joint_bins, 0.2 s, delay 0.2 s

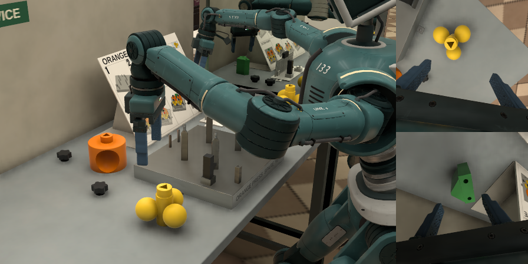R joints 108 62 -120 40 -63 78 132, 517 -616 112, 22 10 -97, -37 93 1, 72. L joints 107 53 -89 91 -79 104 -141, 480 296 209, 0 0 -100, 0 100 0, 110. Torso joints 365. Base. Camera 248 1187 644, 13 -91 -40, -99 -15 1

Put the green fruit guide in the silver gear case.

120 131 129 134 130 117 129 166 128 128 128 128 128 128 128 255 128 128 128 128
